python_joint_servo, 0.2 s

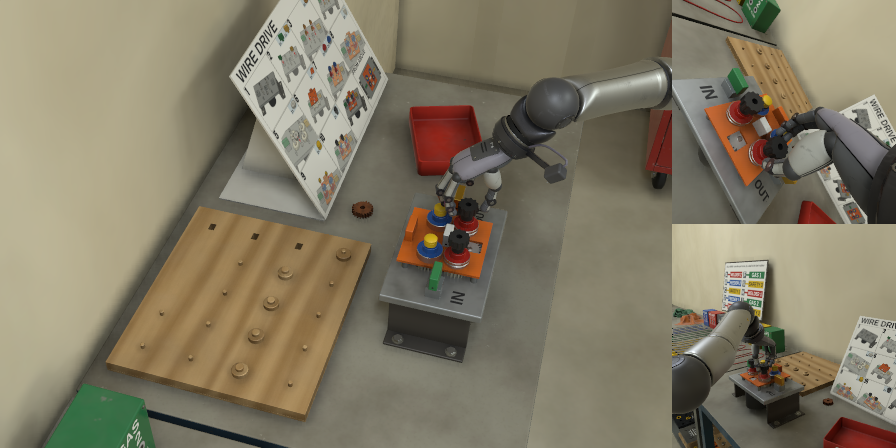R joints 171 91 23 127 -101 -69 32, 436 -265 152, 0 0 -100, 99 12 0, 35, tips 12 15 104, 20 63 105, 5 63 105, -8 34 55. Torso joints 694. Base. Camera 534 732 1075, 7 -71 -70, -99 -10 1
arm.servo_j([2.980, 1.584, 0.393, 2.213, -1.769, -1.207, 0.557])
arm.gripper.move(0.035)
arm.move_thumb(0.012, 0.015, 0.104)
arm.move_index(0.020, 0.063, 0.105)
arm.move_middle(0.005, 0.063, 0.105)
arm.move_ring(-0.008, 0.034, 0.055)
torso.move(0.694)
base.move(0.000, 0.000, 0.000)

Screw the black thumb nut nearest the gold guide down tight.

arm.servo_j([2.960, 1.547, 0.372, 2.019, -1.313, -1.106, -0.264])
